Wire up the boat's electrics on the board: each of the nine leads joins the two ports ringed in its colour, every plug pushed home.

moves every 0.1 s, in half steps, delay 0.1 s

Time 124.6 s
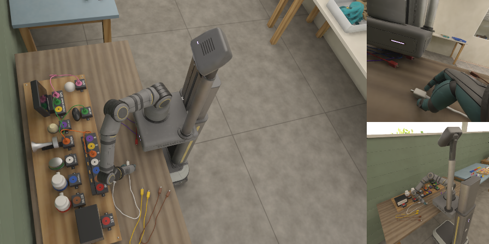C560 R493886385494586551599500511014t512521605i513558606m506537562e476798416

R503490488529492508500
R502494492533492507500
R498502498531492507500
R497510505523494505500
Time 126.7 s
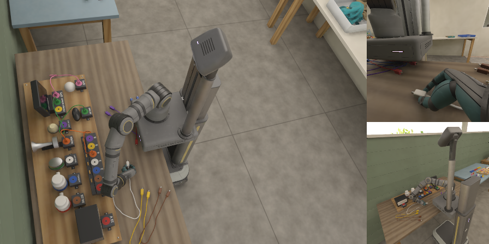C560 R493887385485568572598502519004t513526604i514548605m506537559e482808406

R498460502497504497500
R498430502487512495500m500500497
R497406503477520493500
R497400505473524494500
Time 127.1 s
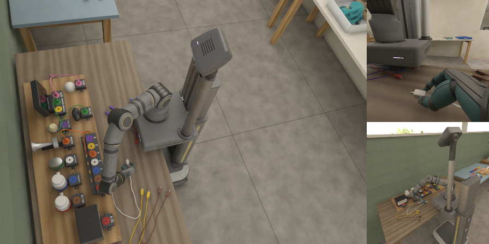C560 R493878385489572569599501514003t513527604i515548605m506537556e481803408

R497412505477522495500m500500498
R497446503486514497500
hold
Rm500501498
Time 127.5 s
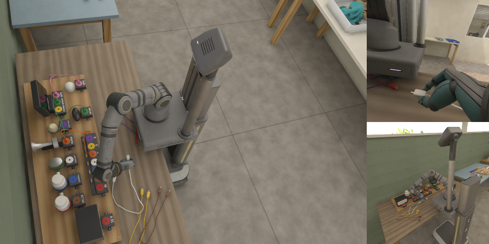C560 R493865385499581559600500502003t513527604i515548605m506537554e479787420

hold
hold
hold
Rt504516494
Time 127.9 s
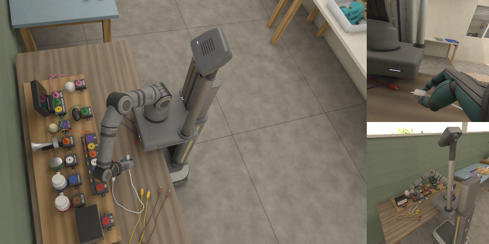C560 R493865385499581559600499502004t513527604i515548605m506538553e479787420

hold
hold
R500498502
B500503500
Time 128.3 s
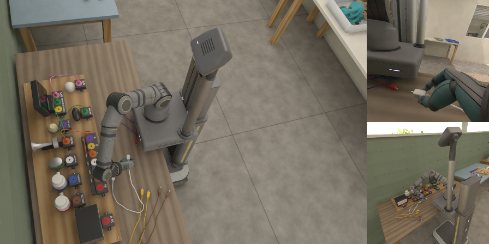C560 R493865385499581559600499502004t514527604i515548605m506538552e479788419

B500514500
B500529500
B500543500
B501552500
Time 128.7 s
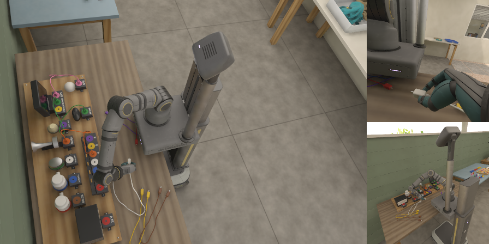C560 R495865378499581559600499502004t514527604i515548605m506538552e481787414

B501555500
B501552500
B500543500
B500530500
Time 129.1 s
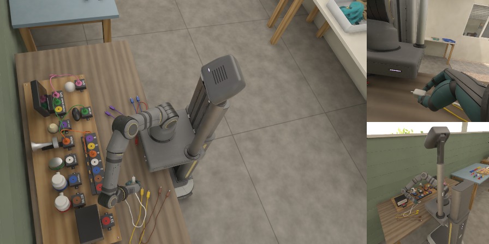C560 R503865355499580559600499502004t514527604i515548605m506538552e488787392

B500514500
hold
hold
hold
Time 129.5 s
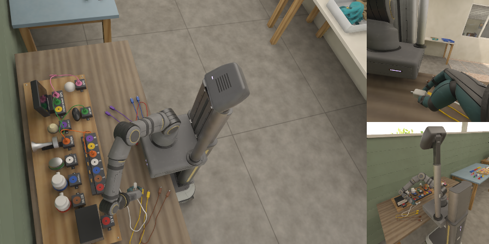C560 R504865351499581559600499502004t514527604i515548605m506538552e490787385

hold
R500500500
hold
hold
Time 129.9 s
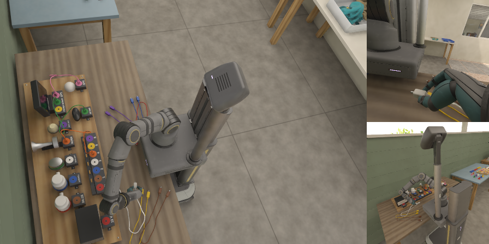C560 R504865350499581559600499502004t514527604i515548605m506538552e490787385

hold
Rt504516495
hold
hold
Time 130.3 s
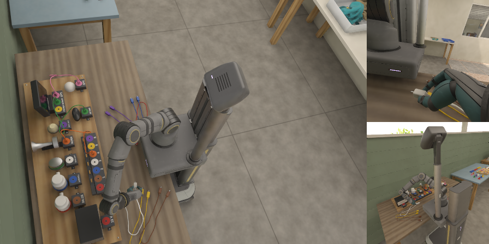C560 R504865350499581559600499502004t515526604i515548605m506538552e490787385

hold
hold
hold
hold
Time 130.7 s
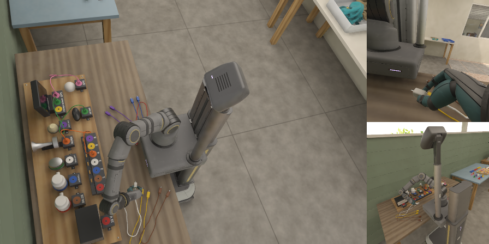C560 R504865350499581559600499502004t516526604i515548605m506538552e490787385

hold
hold
hold
R481494512496504501500
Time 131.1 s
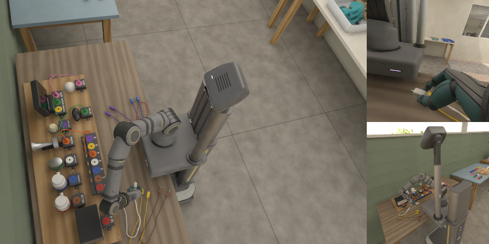C560 R504865350499581559600499502004t516526604i515548605m506538552e490787385

R462488526488510499500
R444480541473524502500t501517494
R434476549458538503500
R429476552449546507500
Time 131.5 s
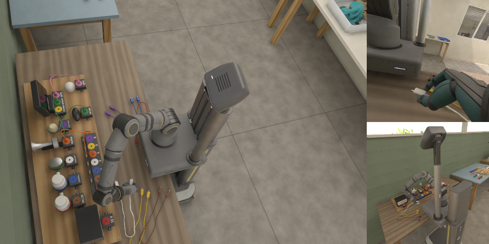C560 R498863355504587550600500493004t516527604i515548605m506538552e489783391

R429476554446548511500
R431478553447548517500
R433478553448550522500
R433478553452550524500
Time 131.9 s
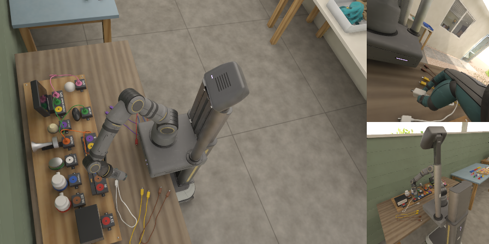C560 R483859364505599511591500459004t516527604i515548605m506538552e495768417

R433480553453548529500
R433482553456548531500
R434486551457548536500
R434490549461548539500
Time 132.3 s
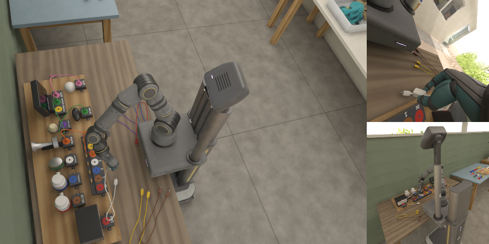C560 R470855373485597483574500432004t516527604i515548605m506538552e508760428

R436498548465548539500
R448506540472540535500
R460514532481532529500e514500530
R472522525487524524500e496522583
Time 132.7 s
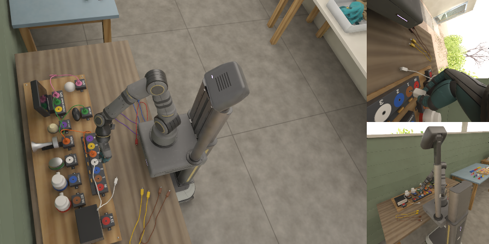C560 R461855379460588473555500416004t516527604i515548605m506538552e515758430

R473520521487524522500e491548635
R473526519486524526500e487588675
R473538519487528530500e487630683
R477548513490524528500t500517494e484648656
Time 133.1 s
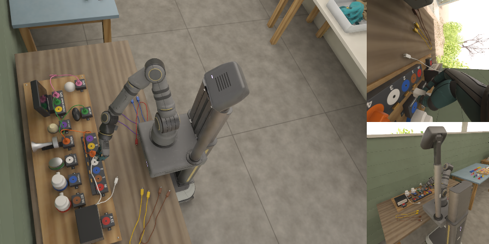C560 R455860383443578474541500409004t516527604i515548605m506538552e513766451

R481546510494516517500
R487538505496508507500
R494524501
R498510500
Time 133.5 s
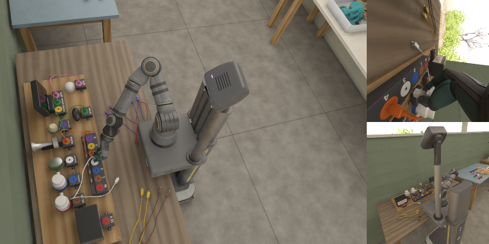C560 R452868385433570477532500405004t514527604i515549605m506538552e510789473

hold
hold
hold
hold
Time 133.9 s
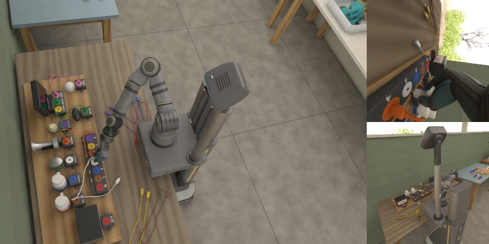C560 R452868385433570477532500405004t514527604i515549605m506538552e510789473

R498502500
hold
hold
R500500498
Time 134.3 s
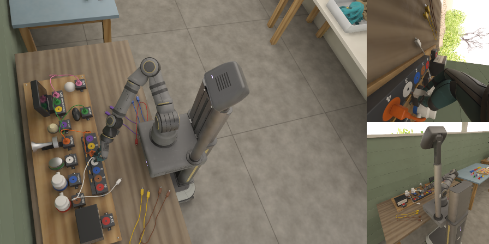C560 R452869385433571477532500405004t514527604i515549605m506538552e509789473

hold
hold
hold
hold
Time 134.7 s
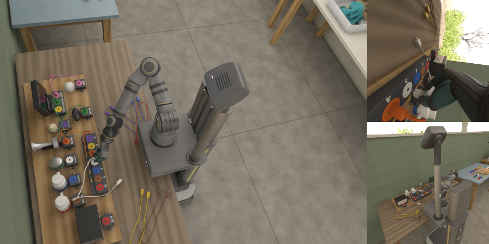C560 R452869385433571477532500405004t514527604i515549605m506538552e509789473

Rt503517494
R500502500
R500508498
R500512498
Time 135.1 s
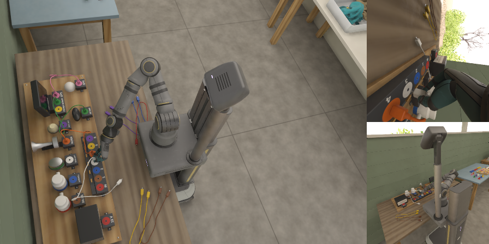C560 R452869385433571477532500405004t515527604i515549605m506538552e509789473

R498514498
R498512500
R498512500
R498510500504500491500
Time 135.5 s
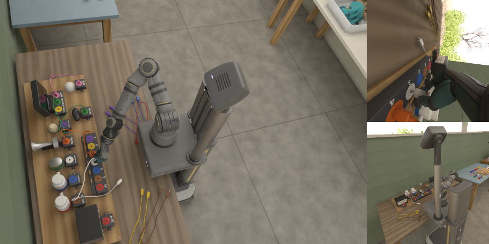C560 R452872384433570477532500405004t514527604i515549605m506538552e508792474

R496506499509500475500e476444452
R494504499512500462500
R494504499516500456500
R492502500516500456500
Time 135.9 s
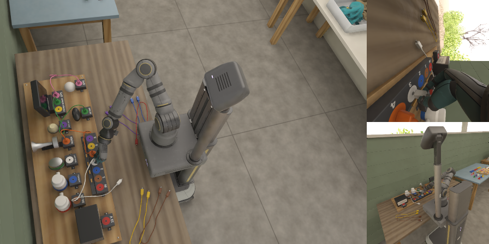C560 R452872384445581481533500406004t513527604i515549605m506538552e504784467

R492502500516500456500
R492500498516502456500
R492500498516502456500t501516495i501482493
R494500501512500466500
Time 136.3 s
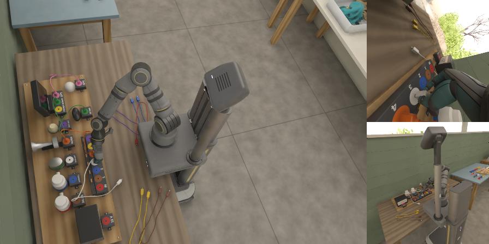C560 R452873384469595489532500405004t513527604i515549605m506538552e499773450

hold
R500502502
hold
hold
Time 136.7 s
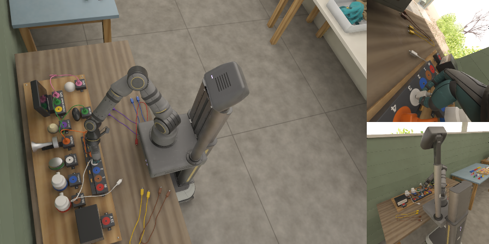C560 R452873384480598493533500406004t511527604i516548606m506538552e496772443

R499508504498500498500t504520493i501478490
R499512504495500497500t505529487i503470483
R501516506491502496500t506530486i504470482
R501518506489502495500i505470482
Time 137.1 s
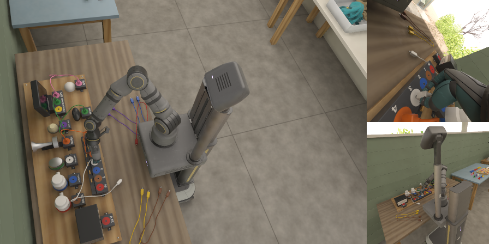C560 R452873385481598491533497406003t508528604i515548606m506538552e495773444

R501518506495500497500
R499520504502500500500
R497520503498500500500
R495516505493500496500
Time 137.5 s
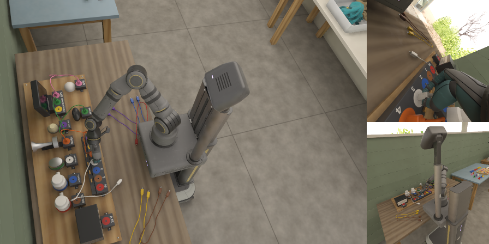C560 R452875385482598488532494406002t504528603i514546605m506538552e494775447

R493516503497500497500
R492516498506500501500
R496516499512500503500
R498514500510500502500
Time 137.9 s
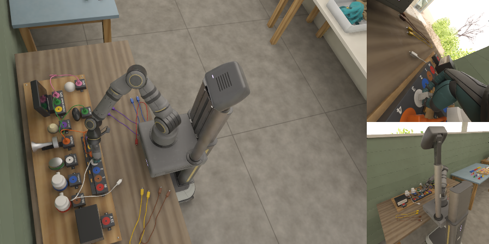C560 R452875385482598487532493406001t504528603i514546605m506538552e494776448

R498508500
R496502499
hold
R496502501
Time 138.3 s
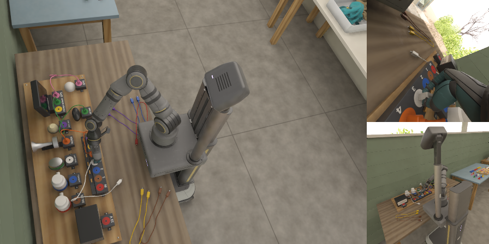C560 R452875385482598490533496406001t504528603i514546605m506538552e494775446

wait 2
R496500501t512530487i506471484
R498496502t511522492i504480490m500500502
R500490502t509505499i500498498m500499503
R502478502t509493501i499511500m500499508
R507446504502496498500t509491501i499513500m500499506
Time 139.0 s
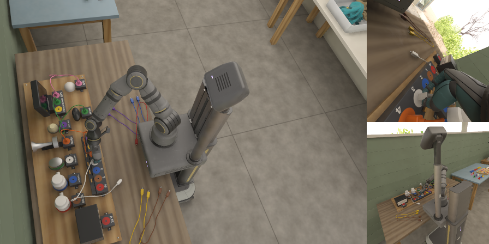C560 R452875385482598490533496406003t504527603i513547605m506537554e495774446

R518416502503488497500t507491501i499512500m499500505
R531406490505476495500t503495500i500507500
R543414472506468491500t500499500i500501500m500500502
R554440448506462489500m500500502
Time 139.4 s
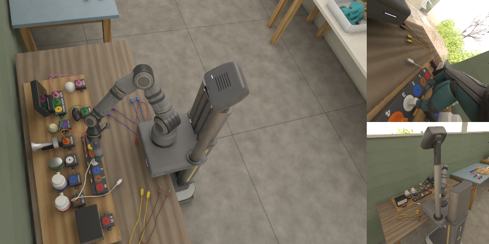C560 R455862385484598490539497408018t514518605i513560605m505537560e503767442

R563468428506460489500
R567494418508460490500
R565510416508460490500
R563528417508460492500
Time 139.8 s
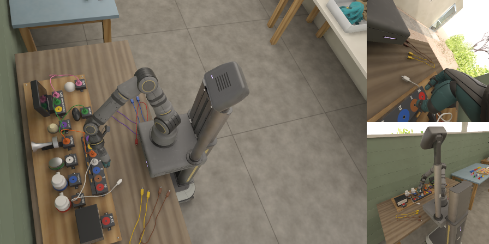C560 R468855372493600493563499422017t513519604i513560605m505537562e502764433

R557544424508462492500
R543562442510464494500
R529572461510468494500
R514570483507478497500
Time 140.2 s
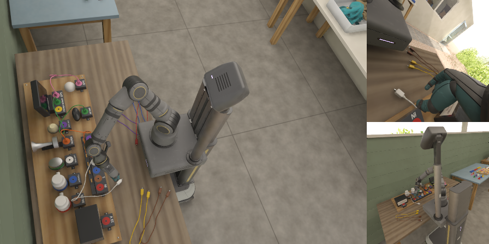C560 R478864359500600498580499440017t513519604i513560605m505537562e490772425

R505558495
R500534500
hold
hold
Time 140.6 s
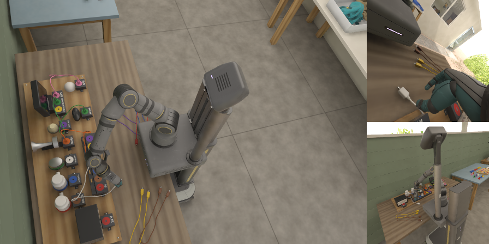C560 R480873357501600500584500445017t513519604i513560605m505537562e485777422

hold
hold
hold
R506516511500504502500
R512534519502508502500
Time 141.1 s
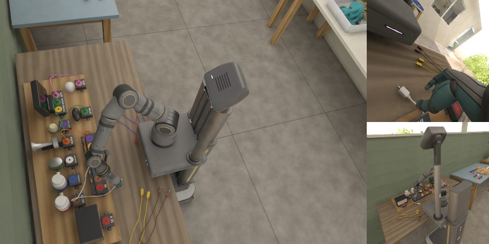C560 R480874358500600500583500445017t513519604i513560605m505537562e485777422

R515552524502510502500
R516558522502510502500
R509550516502508502500
R505534507
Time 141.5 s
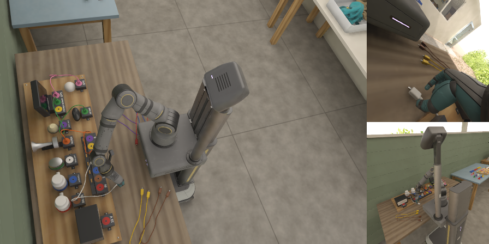C560 R482884361498600501580502440017t513519604i513560605m505537562e483780423

R502518502
hold
hold
hold
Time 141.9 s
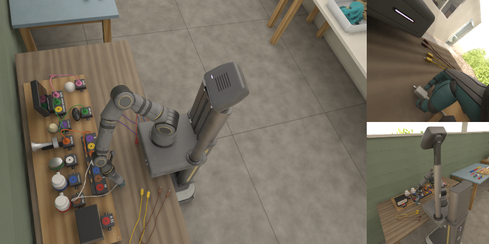C560 R483886362498600502579502439017t513519604i513560605m505537562e482781423

Rt500502500i500498500
Rt500505500i500496500
Ri500496500
Rt500504500i500495500
Rt500504500i500495500
Rt499504500i500495500
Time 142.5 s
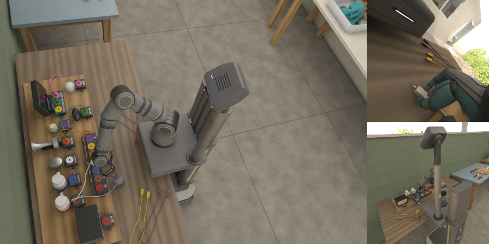C560 R483886362498600502579503439009t513524604i513554605m505537562e482781423

Rt499504500i500495500
Rt499504500i500495500
Rt500502499i500497499
Rt501509497i501491497m500500499
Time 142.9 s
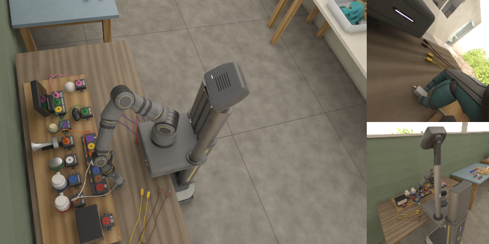C560 R483886362498600502579502439005t512527605i513551606m505537562e482781423

Rt502515495i503486494m500500497
Rt502517494i503485494
R498496502i503484494m500500497
R498484502m500500497
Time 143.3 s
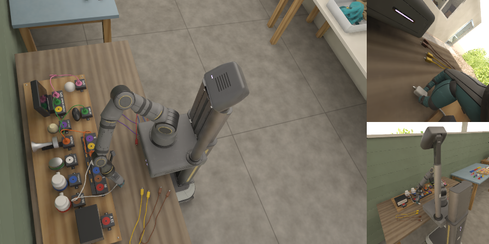C560 R483886362498600502579502439003t513528604i514550605m505537559e482781423

R502470502503496497500
R513460507515482489500m500500497
R526460514529466480500
R538472523542456474500
